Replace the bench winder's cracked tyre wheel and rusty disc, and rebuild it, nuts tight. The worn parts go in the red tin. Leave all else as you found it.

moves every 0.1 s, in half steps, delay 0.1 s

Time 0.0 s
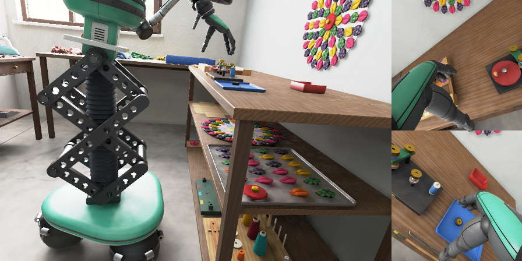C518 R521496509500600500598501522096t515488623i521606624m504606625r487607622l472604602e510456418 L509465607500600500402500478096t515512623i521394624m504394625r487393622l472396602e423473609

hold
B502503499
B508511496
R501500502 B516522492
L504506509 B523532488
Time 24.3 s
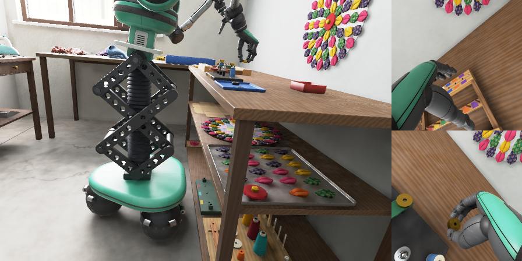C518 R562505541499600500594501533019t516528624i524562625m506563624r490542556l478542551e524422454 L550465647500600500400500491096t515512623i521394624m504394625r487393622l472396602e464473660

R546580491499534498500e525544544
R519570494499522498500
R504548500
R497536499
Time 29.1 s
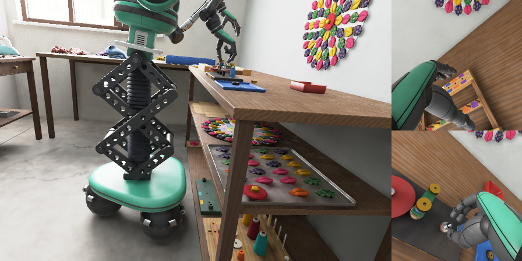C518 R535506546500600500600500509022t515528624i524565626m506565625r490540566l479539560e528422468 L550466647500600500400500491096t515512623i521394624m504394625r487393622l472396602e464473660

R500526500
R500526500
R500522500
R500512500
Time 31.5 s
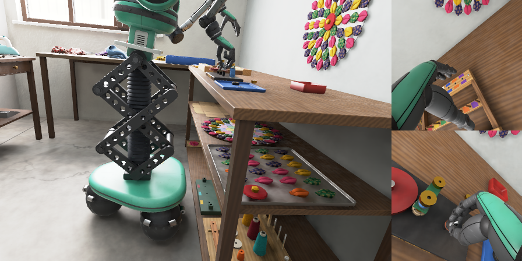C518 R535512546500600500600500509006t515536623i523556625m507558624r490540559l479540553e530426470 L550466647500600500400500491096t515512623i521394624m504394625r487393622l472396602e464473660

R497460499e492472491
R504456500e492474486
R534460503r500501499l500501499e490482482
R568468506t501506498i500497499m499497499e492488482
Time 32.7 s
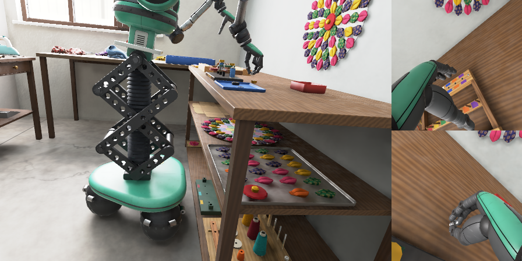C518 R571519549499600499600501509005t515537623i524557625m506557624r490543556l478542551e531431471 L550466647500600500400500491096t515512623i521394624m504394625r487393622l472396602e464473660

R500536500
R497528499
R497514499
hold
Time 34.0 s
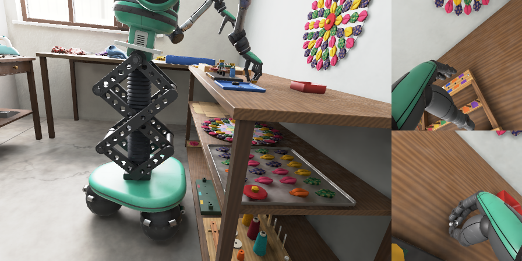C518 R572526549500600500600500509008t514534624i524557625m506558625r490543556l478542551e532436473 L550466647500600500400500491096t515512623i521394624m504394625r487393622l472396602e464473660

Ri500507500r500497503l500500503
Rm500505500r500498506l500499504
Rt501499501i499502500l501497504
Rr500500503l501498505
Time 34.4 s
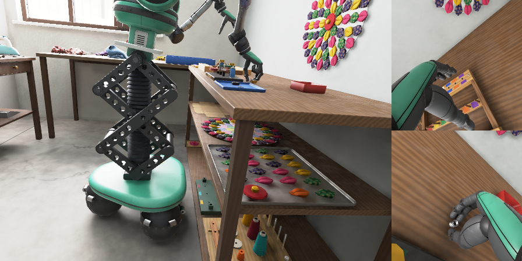C518 R572526549500600500600500509020t514529624i524565625m506564625r490540559l478541554e532436473 L550466647500600500400500491096t515512623i521394624m504394625r487393622l472396602e464473660

Rt501500501r500500502
Rr500500502
Rr500500502l500500502
Rr500500502
R500496500r500500502
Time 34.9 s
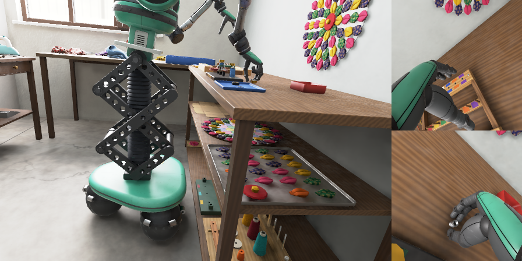C518 R572526549500600500600500509021t515529625i523565625m506565625r490540564l479539559e532436473 L550466647500600500400500491096t515512623i521394624m504394625r487393622l472396602e464473660

R500488500
R498478501
R499470498
R497462499t500497500i500502500m500502500e496474495
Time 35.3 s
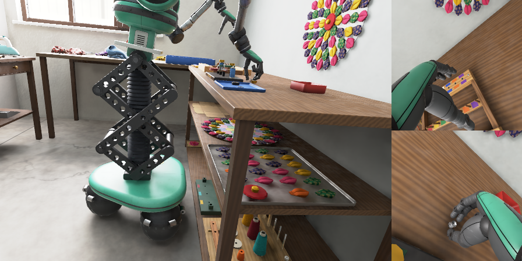C518 R572523549500600500600500509022t515529625i523565625m506565625r490540566l479539560e532435472 L550466647500600500400500491096t515512623i521394624m504394625r487393622l472396602e464473660

R485442500t500495500i500505500m500505500e493462488
R467424499e489458479
R437424495e485454476
R411434491e483452477
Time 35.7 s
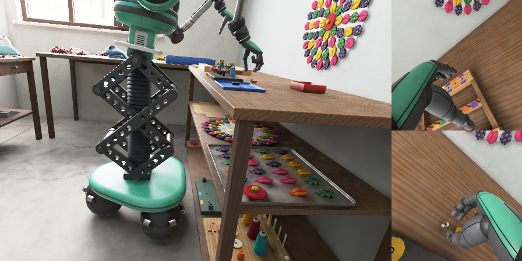C518 R568511549500600500600500509029t515525625i523569625m506569625r490540566l479539560e530428469 L550466647500600500400500491096t515512623i521394624m504394625r487393622l472396602e464473660

R393456490e488470481
R389474489e491480493
R398502492e500492504
R419524494e506504515
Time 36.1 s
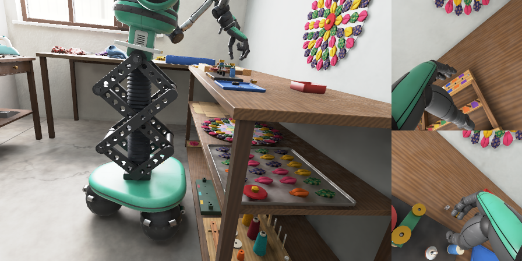C518 R547501547501600500600499509031t515524625i523570625m506570625r490540566l479539560e527420465 L550465647500600500400500491096t515512623i521394624m504394625r487393622l472396602e464473660

R455524498
R484516498
R497508499
hold
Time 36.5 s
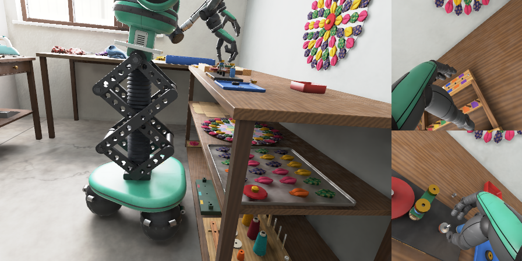C518 R536505546501600500600499509031t515524625i523570625m506570625r490540566l479539560e528421468 L550466647500600500400500491096t515512623i521394624m504394625r487393622l472396602e464473660

hold
hold
R500506500
R500514500
R500526500
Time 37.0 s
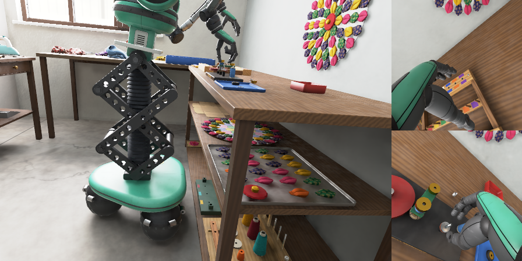C518 R536506546500600500600500509031t515524625i523570625m506570625r490540566l479539560e528422468 L550465647500600500400500491096t515512623i521394624m504394625r487393622l472396602e464473660

R500536500
R500540500
R500536500e507516510
R499522498
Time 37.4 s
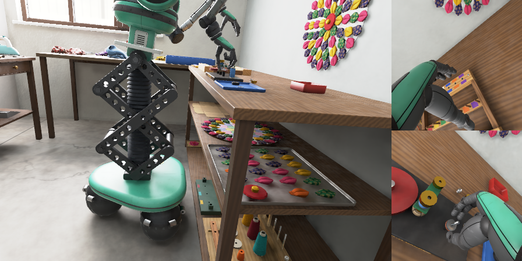C518 R536514546500600500600500509031t515524625i523570625m506570625r490540566l479539560e530426470 L550466647500600500400500491096t515512623i521394624m504394625r487393622l472396602e464473660

hold
hold
Rt500505500i500497500m500498500
Rt500507500i500495500m500495500
Rt500507500i500495500
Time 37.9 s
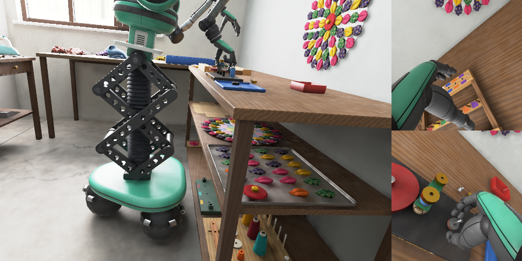C518 R536516546500600500600500509030t515524625i523569625m506570625r490540566l479539560e530427471 L550465647500600500400500491096t515512623i521394624m504394625r487393622l472396602e464473660

Ri500495500m500495500
Rt500502499i500499500m501500500
Rt500506498i500498499m500499499r500500499l500500499
Rt501510497i499496499m500497499r500500497l501500497
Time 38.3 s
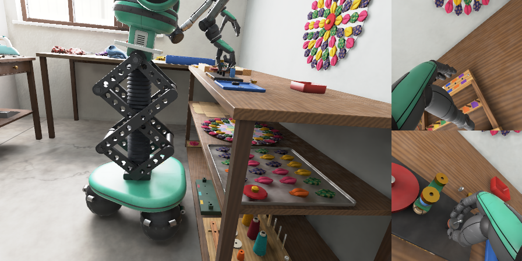C518 R536516546500600500600500509020t515530625i524565626m506565625r490540566l479539560e530427471 L550466647500600500400500491096t515512623i521394624m504394625r487393622l472396602e464473660

Rt501511497i499495499m500496499
Rt501511497i499495499m500496499r500500497
Ri499494498r500500497l501500497
Rm500496498
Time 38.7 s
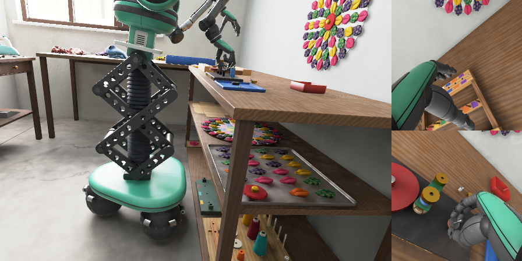C518 R535516546500600500600500509018t515531624i523564625m506564625r490540563l479539557e530427471 L550465647500600500400500491096t515512623i521394624m504394625r487393622l472396602e464473660

Rr500500497
Rr500500497l500500498
R500498500
R500488500
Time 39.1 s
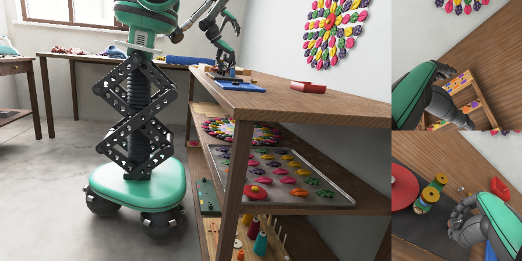C518 R536516546500600500600500509018t515531624i523564625m506564624r491540559l479539554e530427471 L550466647500600500400500491096t515512623i521394624m504394625r487393622l472396602e464473660

R500476500i500495499r499501499l500501498
R500468500
R500466500
R500468500r500501499l500501499
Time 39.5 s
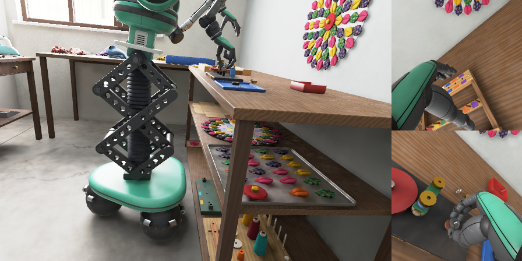C518 R536511546500600500600500509018t515531624i524564625m507564624r490540558l479540552e530425469 L550465647500600500400500491096t515512623i521394624m504394625r487393622l472396602e464473660

R500472500e494478492
R500482500
Rr500502499l500501500
hold
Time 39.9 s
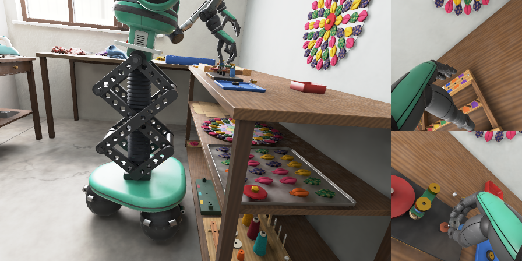C518 R536506546500600500600500509018t515531624i524564625m507564624r490541557l478541551e528421468 L550466647500600500400500491096t515512623i521394624m504394625r487393622l472396602e464473660

hold
R500494500
R505486502
R533476512
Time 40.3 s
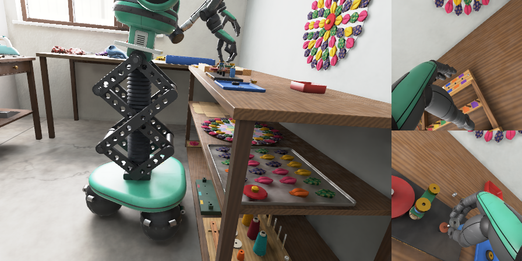C518 R536505546500600500600500509018t515531624i524564625m507564624r490543556l478542551e528421468 L550466647500600500400500491096t515512623i521394624m504394625r487393622l472396602e464473660

R566474526
R591490539e507502521
R604514544e512518534
R605538542e516534543
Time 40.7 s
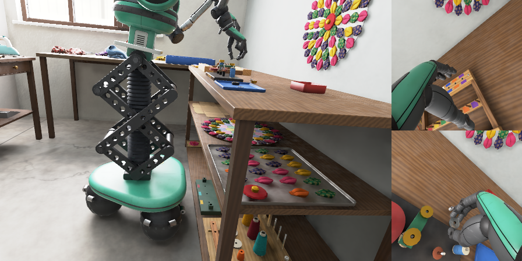C518 R551502553500600500600500509018t515531624i524564625m507564624r490543556l478542551e528421470 L550465647500600500400500491096t515512623i521394624m504394625r487393622l472396602e464473660

R595558537e516540547
R569572529502500499500
R542580517
R518568507
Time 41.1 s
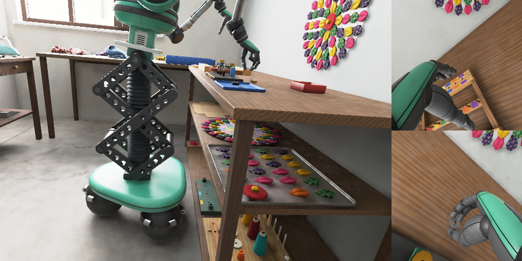C518 R569515560499600499600501509018t515532624i524564625m507564624r490543556l478542551e532429479 L550466647500600500400500491096t515512623i521394624m504394625r487393622l472396602e464473660

R505550502
R500534500
R497526499t502511497i499494498
R497516499
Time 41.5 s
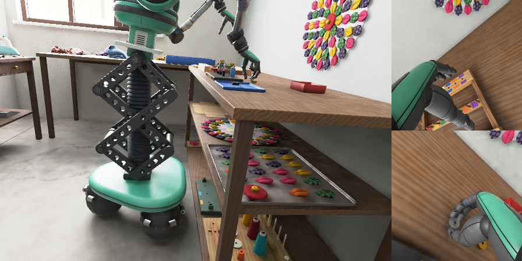C518 R571525561500600500600500509018t515532624i524564625m507564624r490543556l478542551e533437482 L550465647500600500400500491096t515512623i521394624m504394625r487393622l472396602e464473660

hold
hold
R500500500
R500498500t502508498i499496499m500497499
Rt500503500i500499500m500499500
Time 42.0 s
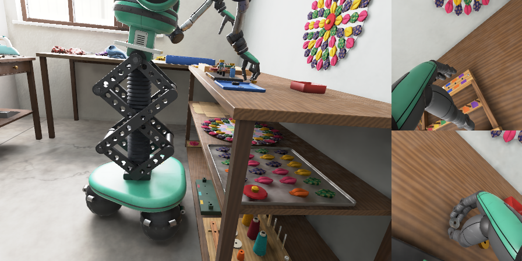C518 R571526561500600500600500509017t515532624i524564625m507564624r490543556l478542551e533438483 L550466647500600500400500491096t515512623i521394624m504394625r487393622l472396602e464473660

Rt500499500i500501500m500501500
Ri500501500m500502500
Rt500498500i500502500m500502500
Rt500498500i500502500m500503500
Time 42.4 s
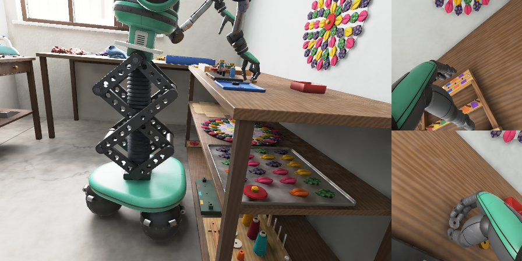C518 R571526561500600500600500509021t515530624i524566625m507566625r490543556l478542551e533438483 L550466647500600500400500491096t515512623i521394624m504394625r487393622l472396602e464473660

Rt500496500i500503500m500503500
Rt500495500i500503500r500498502l500499501
Rr500497504l500499503
Rr500498506l500499503
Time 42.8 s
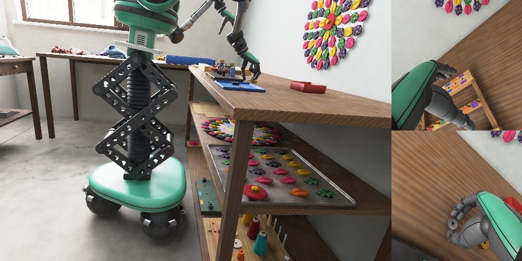C518 R571526561500600500600500509028t515525624i524569625m507569625r490542557l478541552e533438483 L550466647500600500400500491096t515512623i521394624m504394625r487393622l472396602e464473660

Rm500501501r500499504l501498506
Rl501499504
Rr500500502l500500503
Rr500500502l500500502
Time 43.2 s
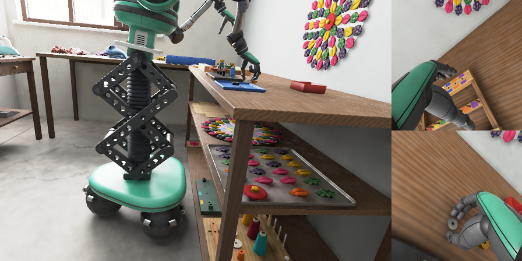C518 R571526561500600500600500509030t515524624i524569625m507570626r490540563l478540558e533438483 L550466647500600500400500491096t515512623i521394624m504394625r487393622l472396602e464473660

Rr500500502
R500498500r500500502
R500488500r500500502
R500476500
R498470501
R496464500
